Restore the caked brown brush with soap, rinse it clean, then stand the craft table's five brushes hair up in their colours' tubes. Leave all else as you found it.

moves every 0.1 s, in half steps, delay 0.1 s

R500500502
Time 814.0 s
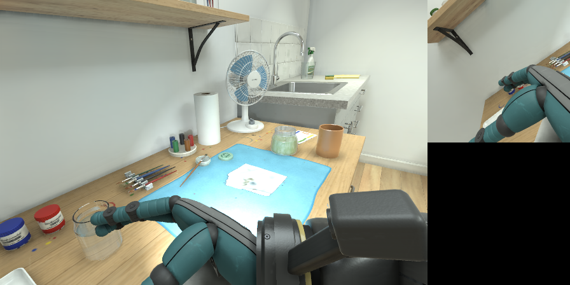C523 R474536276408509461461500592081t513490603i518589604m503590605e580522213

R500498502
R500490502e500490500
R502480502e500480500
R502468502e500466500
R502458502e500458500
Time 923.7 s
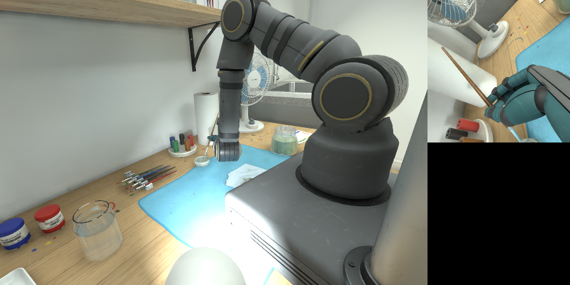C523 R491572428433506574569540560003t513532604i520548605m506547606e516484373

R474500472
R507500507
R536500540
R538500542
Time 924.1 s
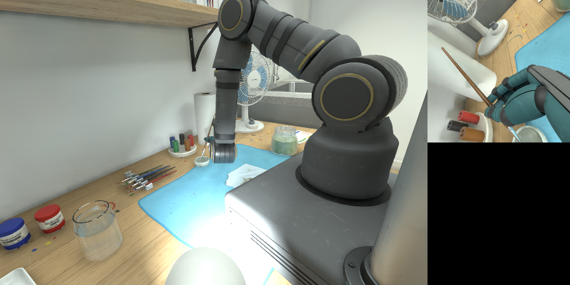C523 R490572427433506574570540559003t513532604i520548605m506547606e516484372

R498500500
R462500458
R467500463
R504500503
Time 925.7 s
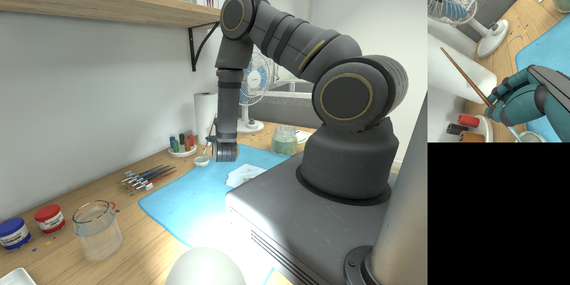C523 R487572424433507574569540560003t513532604i520548605m506547606e515484371

R535500538
R538500542
R500500500
R464500458
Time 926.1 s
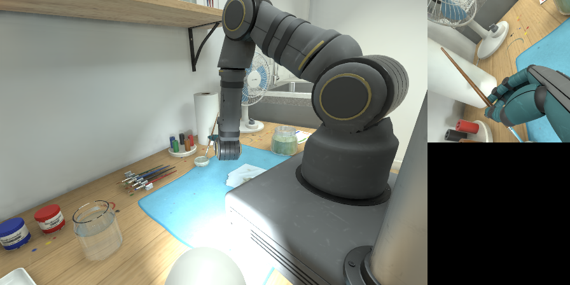C523 R492572429433506574569540560003t513532604i520548605m506547606e517484373

R467500463
R502500502
R534500540
R538500542
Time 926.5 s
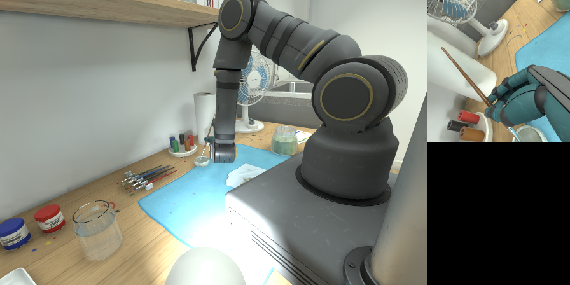C523 R490572427433507574570540559003t513532604i520548605m506547606e516484372

R500498500
R462498458
R467500463
R502500502
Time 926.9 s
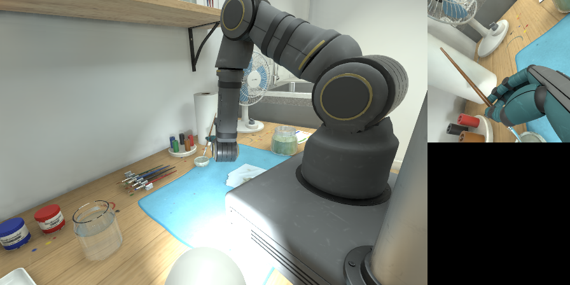C523 R488572425433507574569540560003t513532604i520548605m506547606e516484372

R534500540
R538500542
R500500500
R462500458
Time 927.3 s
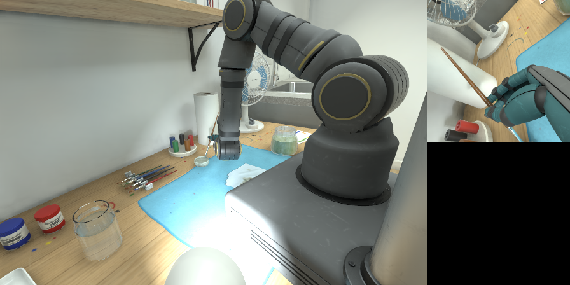C523 R492572429433506574569540560003t513532604i520548605m506547606e517484373

R467500463
R502500502
R535500538
R538498542
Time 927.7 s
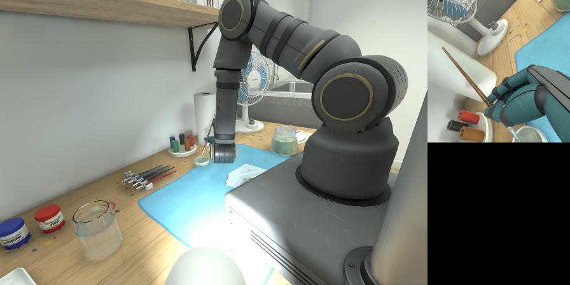C523 R490572427433507574570540559003t513532604i520548605m506547606e516484373

R500498500e495498495
R462500458e475502480
R467500463
R504500503
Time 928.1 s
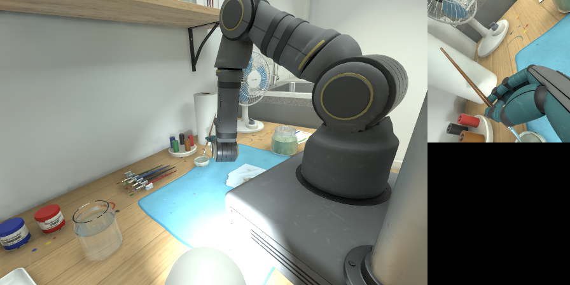C523 R487572424433507574569540560003t513532604i520548605m506547606e514484371

R534498540
R538500542
R500500500
R464500458
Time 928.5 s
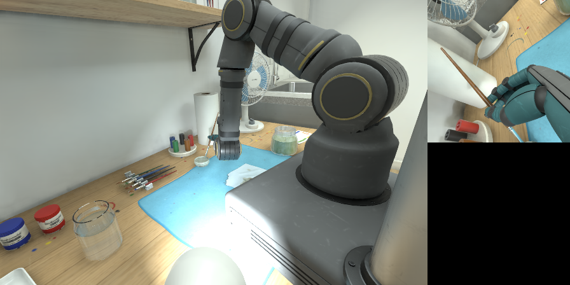C523 R492572429433506574569540559003t513532604i520548605m506547606e516484373

R467500463
R502500502
R534500540
R538500542
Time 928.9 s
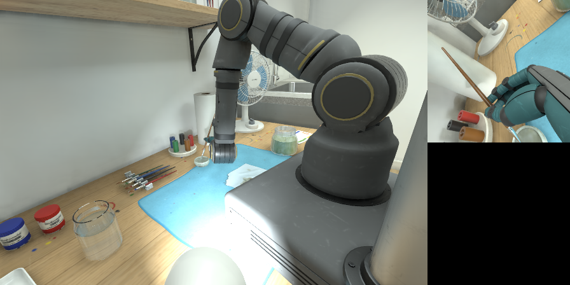C523 R490572427433506574570540559003t513532604i520548605m506547606e515484372

R502500502
R467498463
R469498465
R498500498
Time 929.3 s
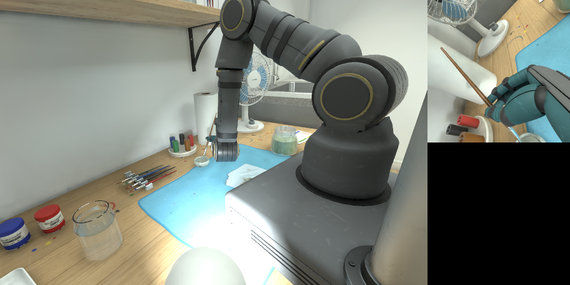C523 R488572425433507574569540560003t513532604i520548605m506547606e515484372

R516500517
R512500514
hold
hold
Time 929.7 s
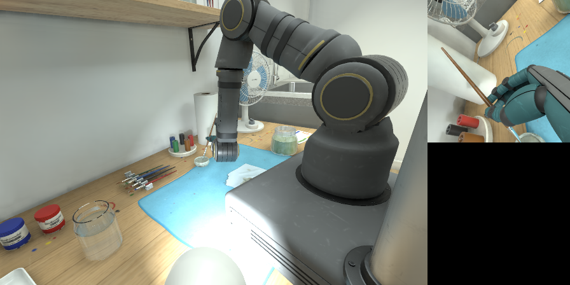C523 R490572426433507574569540560003t513532604i520548605m506547606e515484372

R512500514
R517500519
R495500493502500502500
R467500463
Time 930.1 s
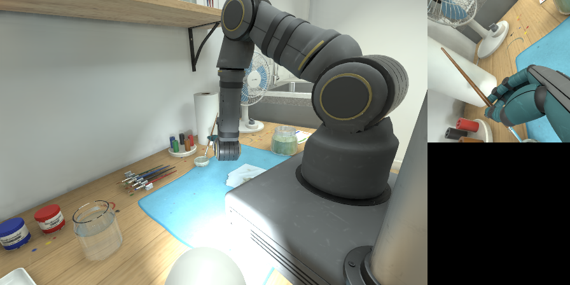C523 R491572428433506574569540560003t513532604i520548605m506547606e516484373

R474500472
R505498507
R536498540
R538500542
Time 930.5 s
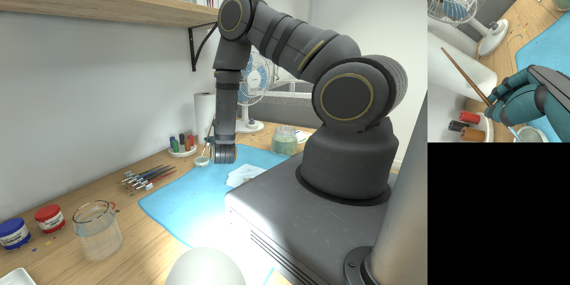C523 R489572426433505574569541560003t513532604i520548605m506547606e515485372

R500500500
R462500458
R467500463
R504500503
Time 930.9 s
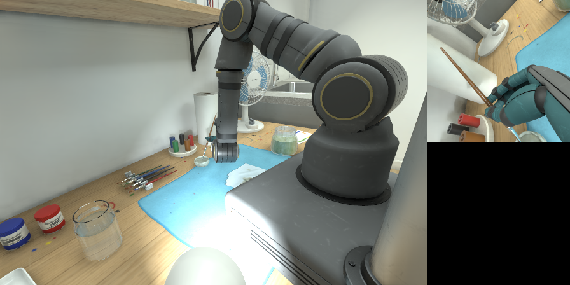C523 R487572424433505574569541560003t513532604i520548605m506547606e514485371

R534500540
R538500542
R500498500
R462498458
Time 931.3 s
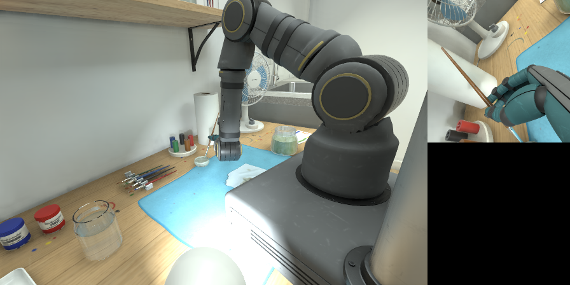C523 R492572429433505574569541560003t513532604i520548605m506547606e516485373

R467500463
R502500502
R535500538
R538500542
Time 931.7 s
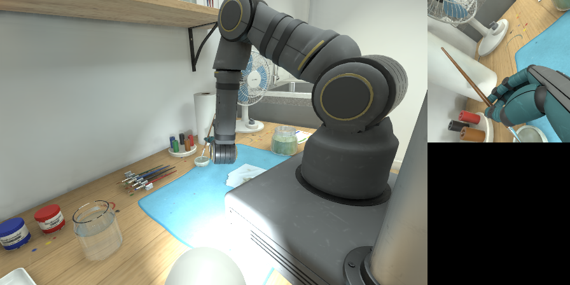C523 R489572426433505574569541560003t513532604i520548605m506547606e515485372

R500500500
R462500458
R467500463
R504500503
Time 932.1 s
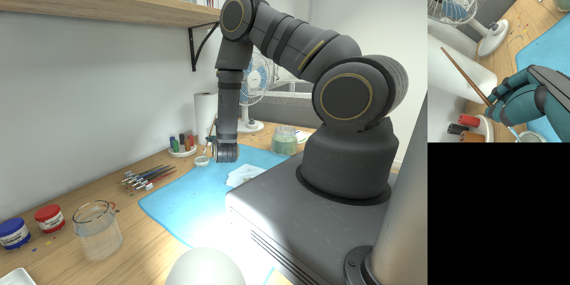C523 R487572424433505574569541560003t513532604i520548605m506547606e514485372

R534498540
R538498542
R500498500e495498493
R462500458
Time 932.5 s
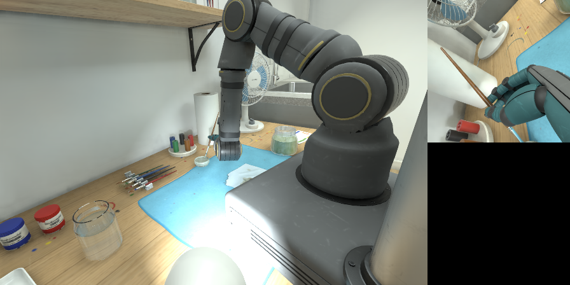C523 R492572429433505574569541560003t513532604i520548605m506547606e517485373

R467500463
R502500502
R535500538
R538500542
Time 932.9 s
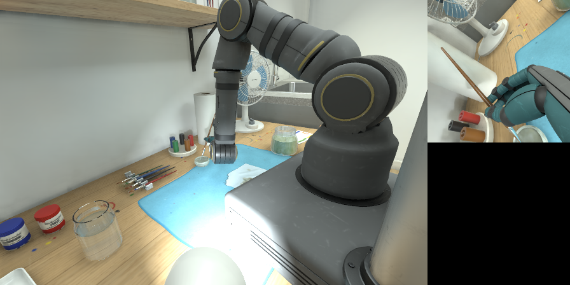C523 R489572425433505574569541560003t513532604i520548605m506547606e514485371

R500500500
R462500458
R467500465
R502500502
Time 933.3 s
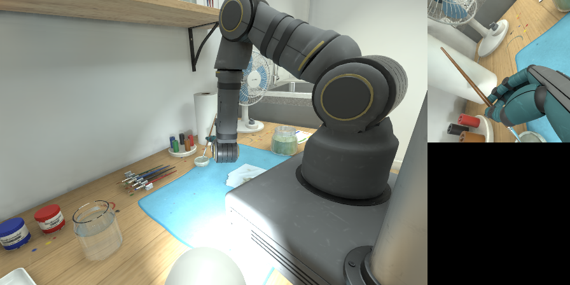C523 R487572424433505574569541560003t513532604i520548605m506547606e514485371

R534500540
R538500540
R500498500
R462498458
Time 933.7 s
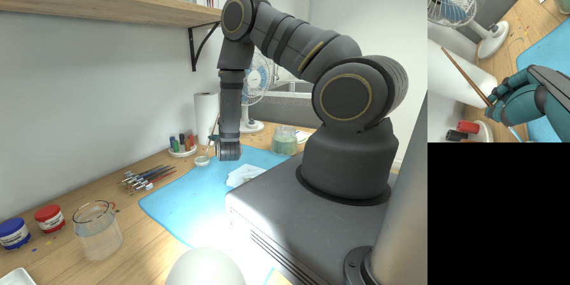C523 R492572429433505574569541560003t513532604i520548605m506547606e516485373

R467500465
R502500502
R535500538
R538500542
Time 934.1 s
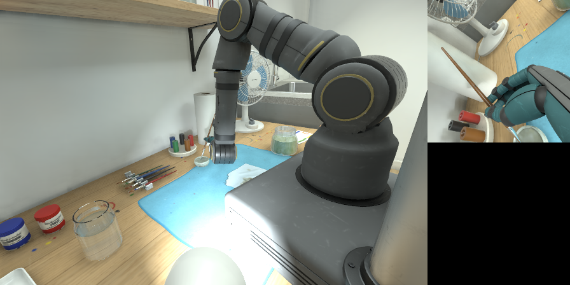C523 R489572426433505574569541560003t513532604i520548605m506547606e514485371

R500500500
R462500458
R467500463
R504498503
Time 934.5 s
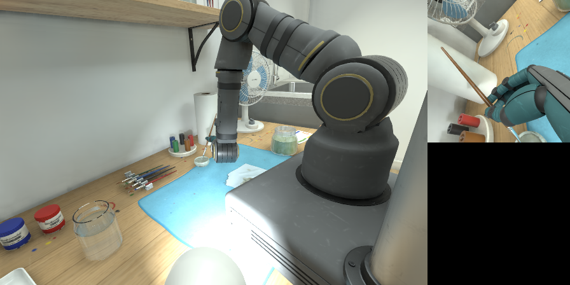C523 R488572424433505574569541560003t513532604i520548605m506547606e515485372

R534500540
R538500542
R500500500
R462498458
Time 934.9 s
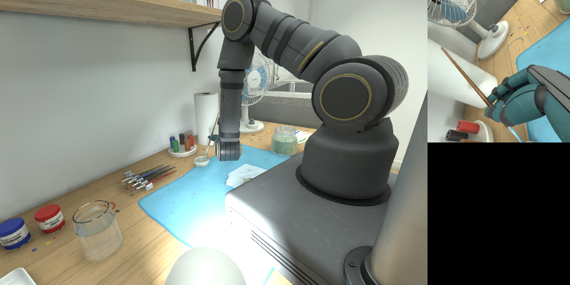C523 R492572429433505574569541560003t513532604i520548605m506547606e516485373

R467498463
R502500502
R535500538
R538500542
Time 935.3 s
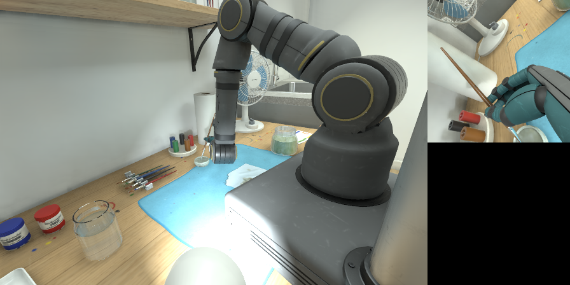C523 R490572427433505574569541560003t513532604i520548605m506547606e515485372

R504498503
R467500463
R469500467
R498500498
